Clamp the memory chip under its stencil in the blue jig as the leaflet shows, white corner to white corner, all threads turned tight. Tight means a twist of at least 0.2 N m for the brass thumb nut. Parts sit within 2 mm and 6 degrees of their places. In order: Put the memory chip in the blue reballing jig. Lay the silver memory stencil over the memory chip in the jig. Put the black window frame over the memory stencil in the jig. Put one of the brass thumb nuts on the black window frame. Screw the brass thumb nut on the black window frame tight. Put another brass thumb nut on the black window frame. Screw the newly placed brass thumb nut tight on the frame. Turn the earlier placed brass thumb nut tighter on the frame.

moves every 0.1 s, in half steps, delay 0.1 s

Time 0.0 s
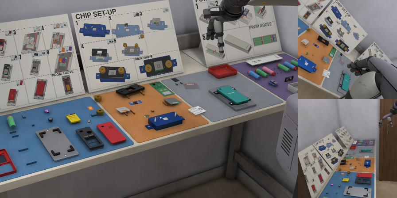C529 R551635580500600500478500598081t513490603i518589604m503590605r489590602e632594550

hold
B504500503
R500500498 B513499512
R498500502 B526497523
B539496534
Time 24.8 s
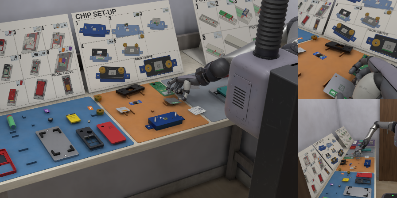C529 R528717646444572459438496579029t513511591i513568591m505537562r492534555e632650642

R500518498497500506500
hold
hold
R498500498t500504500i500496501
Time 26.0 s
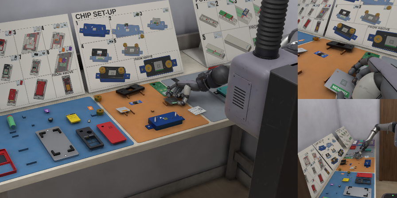C529 R528719646442570459438496579026t513513591i514565591m505537558r492534552e633654642

Rr500500498
Rt500503499i500497499m500500497r500500498
Rt500502499r500501499
hold
Rm500500501
hold
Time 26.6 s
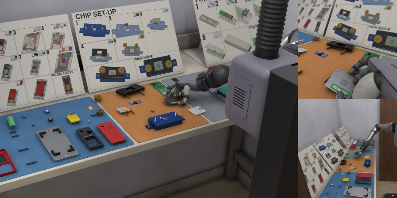C529 R528719646442570459438496579026t513513591i513566591m505537556r492535550e633654642

R498498498
Rt500502499i501496499
Rt500503499i501495499m500500499
Rr500500499
R498498500m500500498
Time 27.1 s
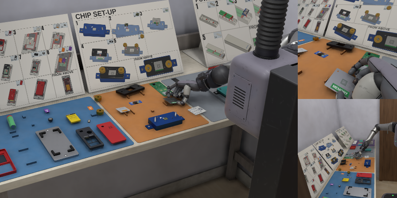C529 R528719646442570459438496579025t514513591i514566591m505537557r492535550e633654642

hold
Rr500500499
R498494498
R498488498
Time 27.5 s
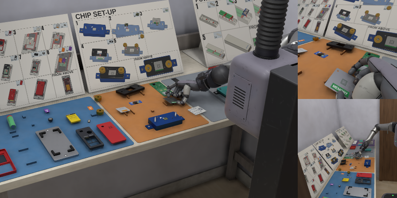C529 R528719646442570458438496579025t514513591i514566591m505537555r492535549e633654642

R498480498
R500476498
R499468494502500498500
R498456488503502494500
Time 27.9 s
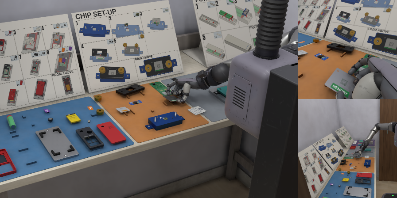C529 R528716646442571459438496579025t514513591i514566591m505537555r492535549e633651642

R492446467505504489500
R485438440508506481500e473430507
R479444411513508475500
R477458390514510471500
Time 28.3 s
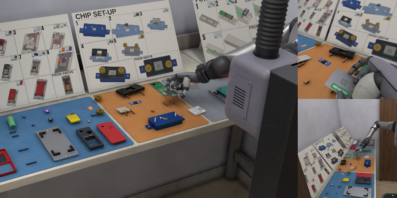C529 R526706638447577463441498580025t514513591i514566591m505537555r492535549e630640643

R477478378516512472500
R475496376516512472500
R476514384515512474500
R478530399515512476500
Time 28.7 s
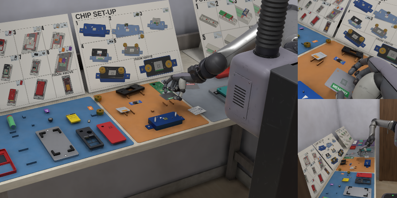C529 R523704621457586472445500584025t514513591i514566591m505537555r492535549e612635645

R485538426513510479500
R490542454
R495534479505504493500
R499522492
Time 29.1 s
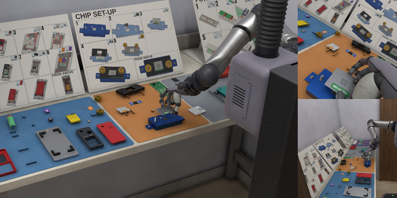C529 R521711610465592480450500587025t514513591i514566591m505537555r492535549e596637644

hold
hold
hold
hold
hold
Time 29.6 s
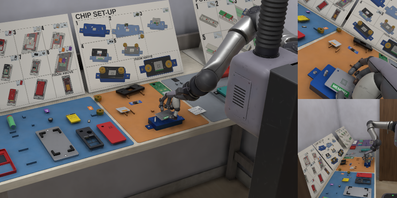C529 R521713609466592481450500587025t514513591i514566591m505537555r492535549e594638644

R500498496500498500500
R502500496
R502502496
R500506498
R500508498
R500510500
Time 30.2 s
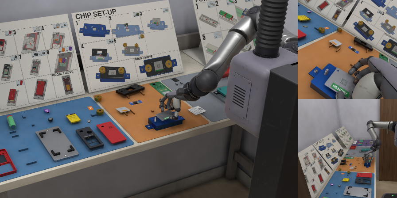C529 R521714609466592480450500586025t514513591i514566591m505537555r492535549e595639644

R500510498e500514500
R500508498
R498506498
R498504498
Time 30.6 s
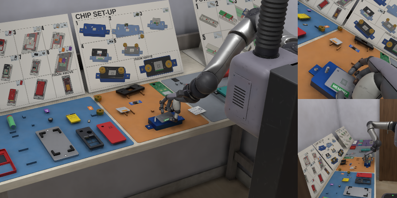C529 R521715609466592481450500586025t514513591i514566591m505537555r492535549e595640644

R498506498
R500506498
R500506498
hold
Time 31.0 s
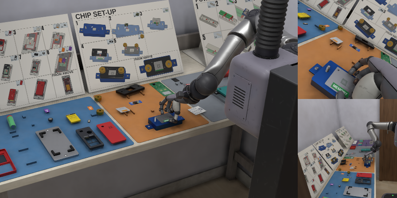C529 R521716609466592481450500586025t514513591i514566591m505537555r492535549e594641644

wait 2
Rt499501500i500497500
Rt500500501i500499500
Rt499498500i500502500
Rt499497500i500503500
Rt500496501i500504500
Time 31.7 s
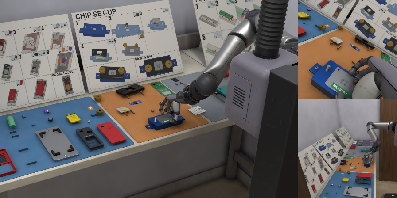C529 R521716609466592481450500586026t514513591i514566591m505537555r492535549e594641644

hold
Rt500496502i500503501
hold
Rt499496501i500501500
hold
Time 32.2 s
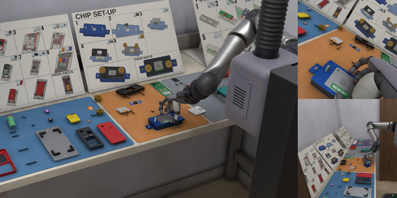C529 R521716609466592480450500586031t514510591i514570592m505537555r492535549e594641645

R500496498t498496501i499500500
R500480498
R498466498t498496501
R498456498t499500500m500500502r500500502
R500464500m500500504r500499504
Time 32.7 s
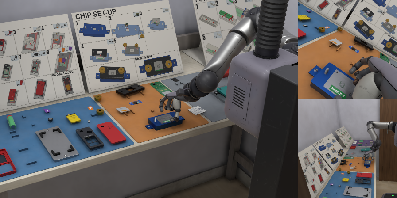C529 R521712609466592480450500586035t513506592i513570592m505537555r492535549e595638644

R500478498t500502499m500500505r500499505
Rm500500505r500499504
R498496498r500500503
Rm500500502
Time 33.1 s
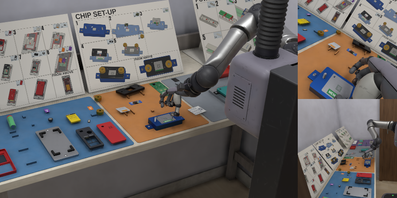C529 R521709609466592480450500586033t513508592i513570592m505537562r492534555e596636644

Rr500500501
hold
Rt501499503i500502504m500500504
Rt501494509i502509511m499503519
Rt501487512i503515512m499521536
Rt500485509i504515508m500541538
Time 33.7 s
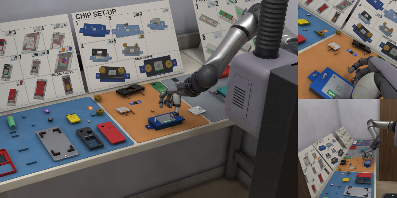C529 R521709609466592480450500586044t514503600i514580602m504539580r492534555e596636644

Rt500488504i505507503m501549525
Rt499494500i505503500m501533508
Rt499497500m501519501
hold
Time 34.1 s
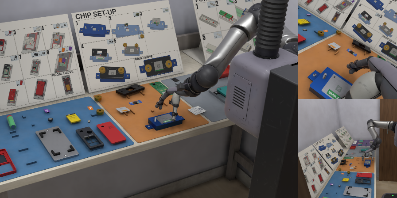C529 R521709609466592480450500586081t513491604i519587605m505585605r492534555e596636644

Rm500504500
R498496500502500500500t500504501i500498500m500495500
R495484509514502500500t500512501i500491500m500488500
R487468525528502501500t500512501
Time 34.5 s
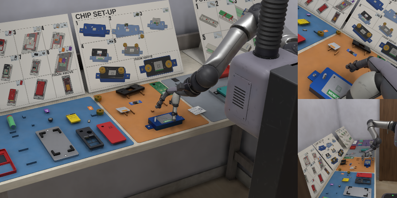C529 R521709609466592482450498587077t512493604i520582607m505584606r492534555e596635644

R469458555548502506500t500505501i500501499m500499500e473474489
R449456584563502512500t501518502i500496501m500494500r500500498e464478485
R436466613563502514500t500498500i500499500m500498500r500500501e469488488
R427476630555500513500i500498499r500500501e481494494
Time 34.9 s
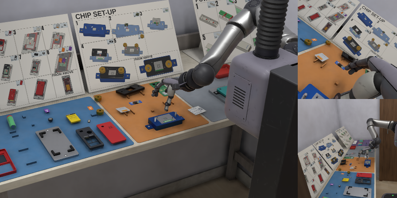C529 R514702623462592511452470582055t513509607i520576607m505577606r492534554e591631642

R424488640536496504500t500491498r500500501
R421498645517492492500t500498499i500500499
R421510645495490473500t500506500i500497500m500496499
R426522640479490455500t501523499i500488500m500488498r500500498
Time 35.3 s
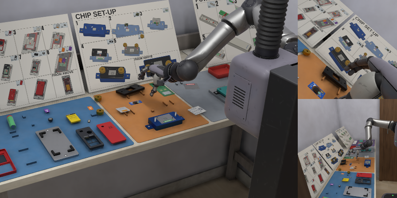C529 R502702647464591523448461576062t513502605i520576605m505576605r492534556e589630641

R436526613468490448500t500503500i500498500m500498500r499500500e434480468
R447526584468492450500t500495499i500503500m500504500r500500501
R462526550473492460500r500500501
R474526527482494469500
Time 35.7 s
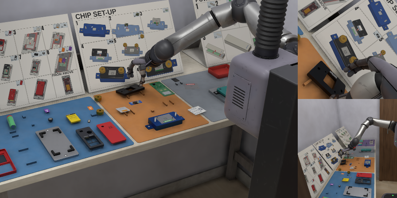C529 R494707663492600505437491577058t513505605i520575605m505575605r492534556e577628636

R487518510488496482500
R494510501495498491500
hold
hold
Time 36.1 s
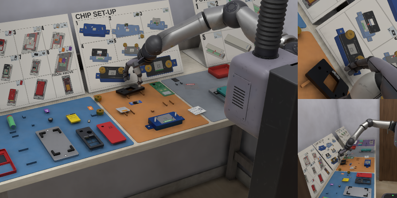C529 R492710664500600500435500576062t513502604i520576605m505576605r492534556e574631635

R500498498
hold
R500486498
R500468498
R500452498
R500448498
